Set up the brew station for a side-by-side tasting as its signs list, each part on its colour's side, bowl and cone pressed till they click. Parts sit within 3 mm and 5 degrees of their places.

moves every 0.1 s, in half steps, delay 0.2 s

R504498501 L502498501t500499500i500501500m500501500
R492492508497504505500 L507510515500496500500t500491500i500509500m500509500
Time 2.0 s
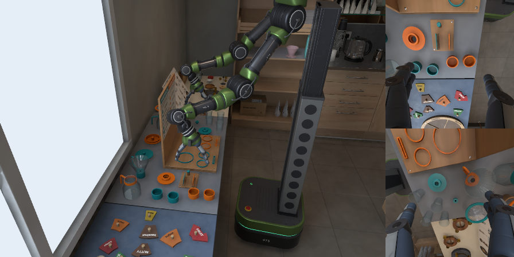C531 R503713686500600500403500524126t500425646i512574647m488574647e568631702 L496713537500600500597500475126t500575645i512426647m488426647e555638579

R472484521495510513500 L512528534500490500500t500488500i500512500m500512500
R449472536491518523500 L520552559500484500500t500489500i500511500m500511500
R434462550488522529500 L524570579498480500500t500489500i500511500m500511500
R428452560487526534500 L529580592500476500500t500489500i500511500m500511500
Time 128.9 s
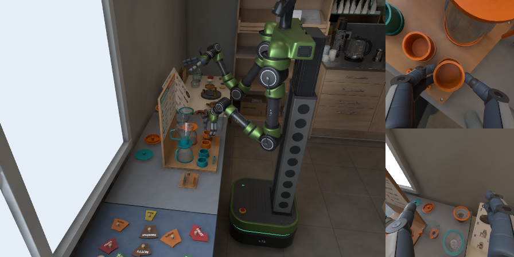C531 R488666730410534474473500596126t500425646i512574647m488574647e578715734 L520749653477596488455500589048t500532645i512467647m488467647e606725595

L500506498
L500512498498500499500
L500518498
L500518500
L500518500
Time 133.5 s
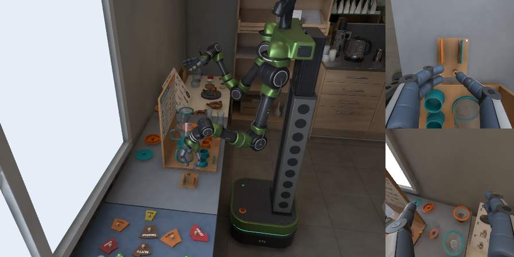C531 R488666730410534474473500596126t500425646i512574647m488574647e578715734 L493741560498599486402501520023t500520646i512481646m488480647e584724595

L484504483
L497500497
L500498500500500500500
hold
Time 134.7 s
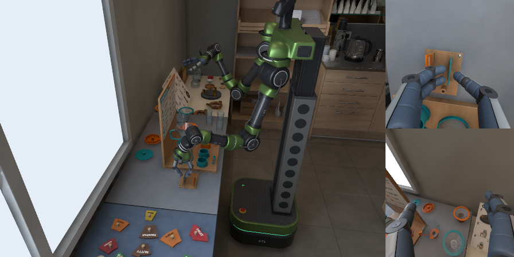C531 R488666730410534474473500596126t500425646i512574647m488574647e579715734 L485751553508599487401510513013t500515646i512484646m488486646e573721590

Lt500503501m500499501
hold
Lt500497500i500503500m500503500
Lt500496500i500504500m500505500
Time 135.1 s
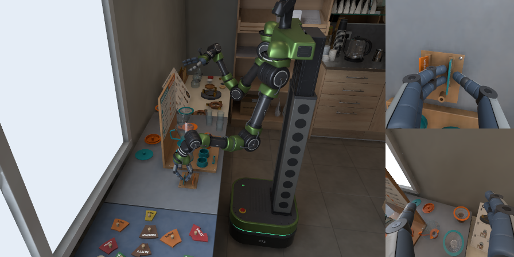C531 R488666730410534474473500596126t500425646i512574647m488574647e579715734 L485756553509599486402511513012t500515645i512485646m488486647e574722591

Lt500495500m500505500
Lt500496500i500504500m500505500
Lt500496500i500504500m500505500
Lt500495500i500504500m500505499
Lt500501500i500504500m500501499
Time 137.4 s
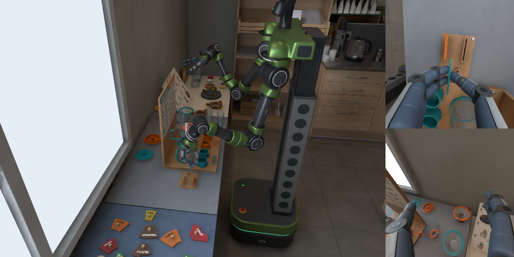C531 R488666730410534474473500596126t500425646i512574647m488574647e579715734 L497740565509599486401510512000t500508645i512492646m488493647e582724596

L597512584
L589522592
L581530594
L564538580
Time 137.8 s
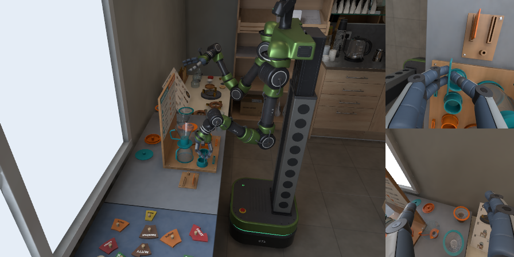C531 R488666730410534474473500596126t500425646i512574647m488574647e579715734 L515739579509599486401510512000t500508645i512492646m488493647e600725602

L547542561502502500500
L526530533
L513516513
hold
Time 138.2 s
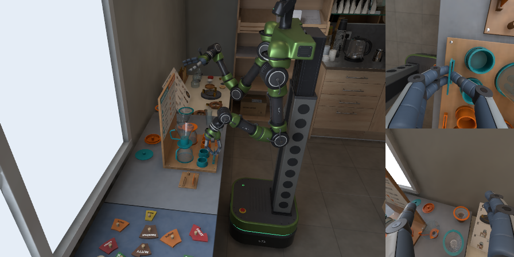C531 R488666730410534474473500596126t500425646i512574647m488574647e578715734 L528745594509599486401511513000t500508645i512492646m488493647e619723602

L502500500
hold
hold
L500502498506500501500
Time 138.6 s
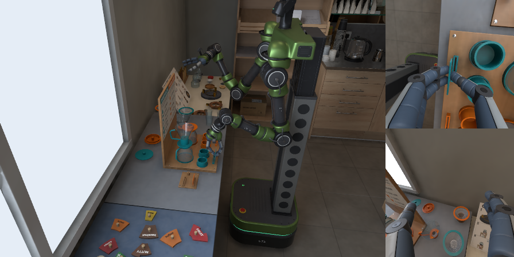C531 R488666730410534474473500596126t500425646i512574647m488574647e578715734 L529747595509599487401511513000t500508645i512492646m488493647e621722602

L498504499511498502500
L495506497515498503500
L495506497515498503500
L495506497515500503500
L495506497515500503500
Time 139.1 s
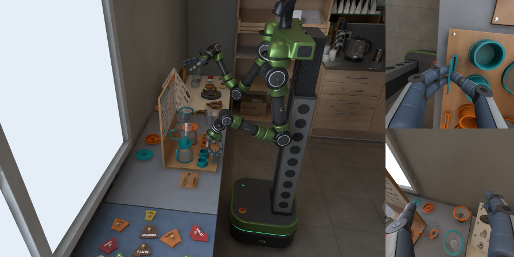C531 R488666730410534474473500596126t500425646i512574647m488574647e578715734 L528748595508599492401509513000t500508645i512492646m488493647e621723603

L497506497
L500506498
L502506500
L502506501
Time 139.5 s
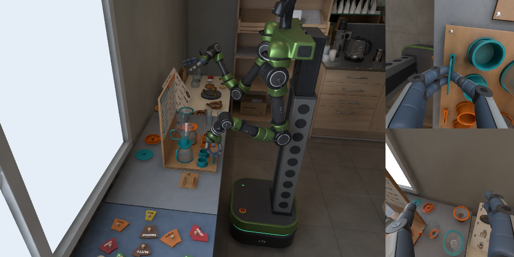C531 R488666730410534474473500596126t500425646i512574647m488574647e578715734 L527749595507600501401507514000t500508645i512492646m488493647e620723605

L503504503
L502502508
L500502508
L500502508
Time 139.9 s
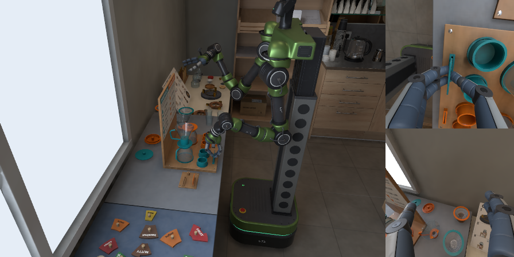C531 R488666730410534474473500596126t500425646i512574647m488574647e578715734 L527750595507600501401507514000t500508645i512493646m488493647e621723605

L500500508
L500500508
L500500500
L502502491
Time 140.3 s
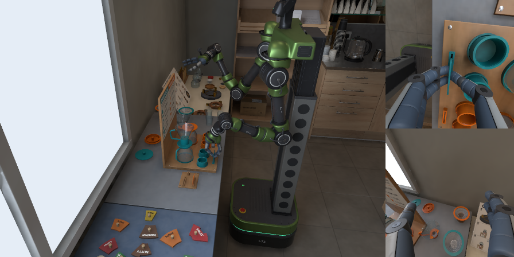C531 R488666730410534474473500596126t500425646i512574647m488574647e578715734 L527750597507600501401507514000t500508645i512492646m488493647e621722604

L501502485
L501502485
L501504487496500501500
L500504492494500501500
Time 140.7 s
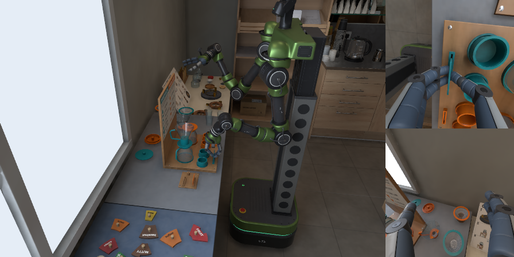C531 R488666730410534474473500596126t500425646i512574647m488574647e578715734 L527751596507600501401507513000t500508645i512492646m488493647e621722604

L501504496494500501500
hold
hold
hold
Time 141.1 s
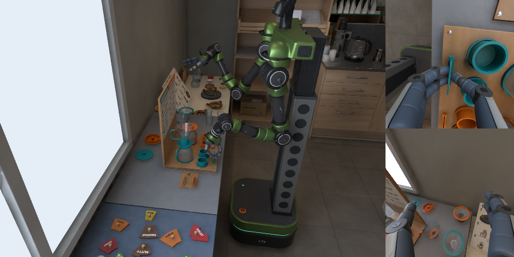C531 R488666730410534474473500596126t500425646i512574647m488574647e578715734 L527752595507600498401507513000t500508645i512493646m488493647e621722605

L502502500496500501500
L502506501492500502500
L503508503488498503500
L501510506486498501500
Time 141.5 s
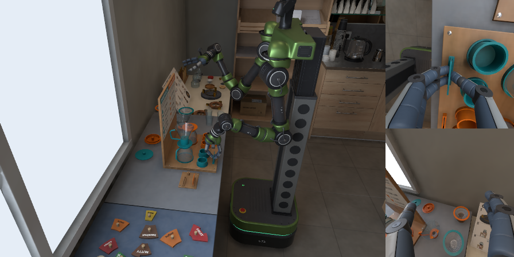C531 R488666730410534474473500596126t500425646i512574647m488574647e578715734 L527752595506600497401507513000t500508645i512492646m488493646e622722604

L501508506488500501500
hold
hold
hold
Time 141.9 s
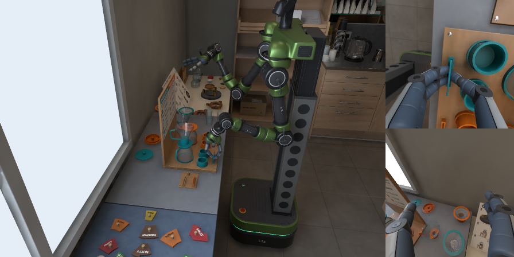C531 R488666730410534474473500596126t500425646i512574647m488574647e578715734 L527752595505599489401507512000t500507644i512492646m488492647e623722602

L502492501
L504478501
L510470500
L518470498
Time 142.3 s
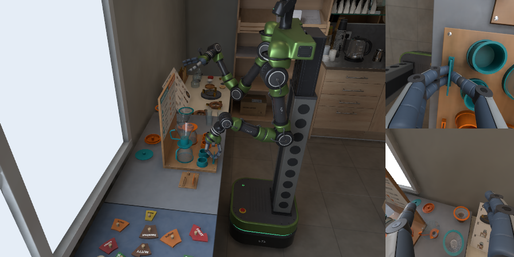C531 R488666730410534474473500596126t500425646i512574647m488574647e578715734 L527752595506599489401507513000t500507644i512492646m488492647e623722602

L518480498
hold
hold
hold
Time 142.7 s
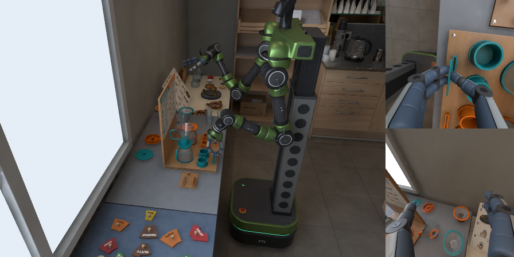C531 R488666730410534474473500596126t500425646i512574647m488574647e578715734 L529747595505599489401507513000t500507644i512492646m488492647e624722602

Lt500490496i500510495m500512495
hold
L500500500496498499500
L498502500491498498500
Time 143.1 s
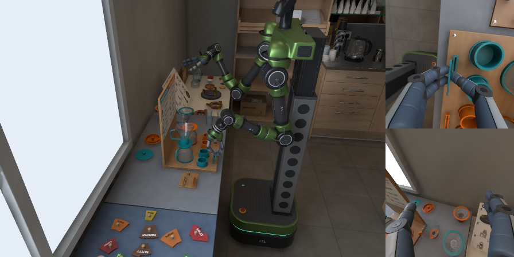C531 R488666730410534474473500596126t500425646i512574647m488574647e578715734 L529747595506599489401507512000t500507645i512492646m488493647e624722602

L497504503489498496500
L499506502487498497500
L498504500485498495500
L498504499487500497500
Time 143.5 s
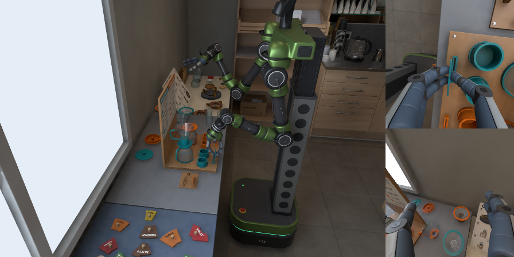C531 R488666730410534474473500596126t500425646i512574647m488574647e578715734 L529748595507598484401509511000t500508645i512493646m488493647e623722601

L498502499491500498500
hold
hold
hold
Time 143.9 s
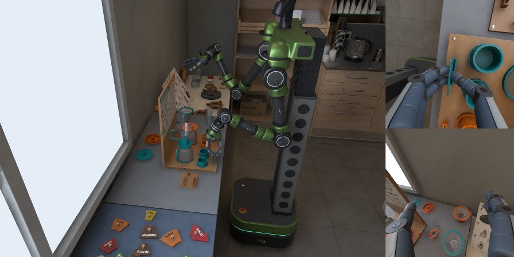C531 R488666730410534474473500596126t500425646i512574647m488574647e578715734 L528748595509597477401512510000t500508645i512493646m488493647e621722599

L508496498503498495500
L512492499506496490500
L510492500
hold
hold
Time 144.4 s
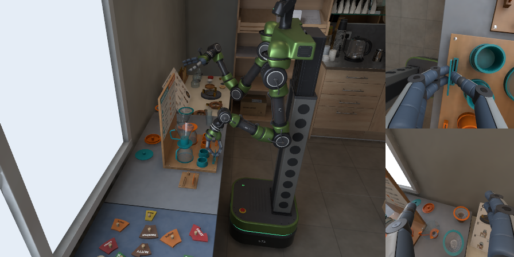C531 R488666730410534474473500596126t500425646i512574647m488574647e578715734 L529748595511597477401513509000t500508645i512493646m488493647e620723600

hold
L500502498505502503500
L498504499508504508500
L496506499510504510500
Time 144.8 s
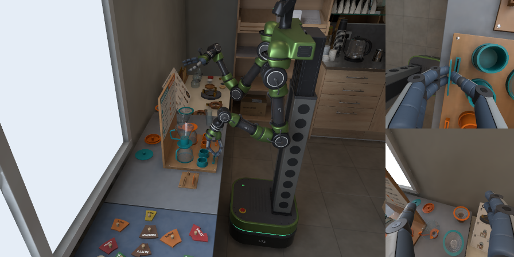C531 R488666730410534474473500596126t500425646i512574647m488574647e578715734 L530747595514597479402516508000t500508645i512493646m488493647e619723600

L496506499511504512500
L496506499513504511500
L496504499511504512500
L498504499508504508500
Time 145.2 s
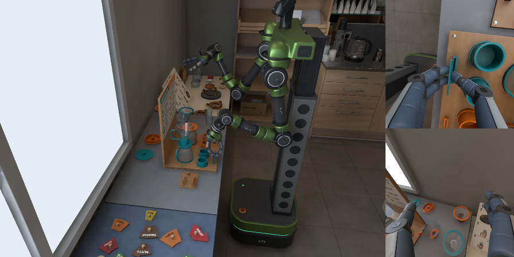C531 R488666730410534474473500596126t500425646i512574647m488574647e578715734 L528749595507599485401509512000t500508645i512493646m488493647e622722601

L500506500
L500506500
L500506500
L501504504
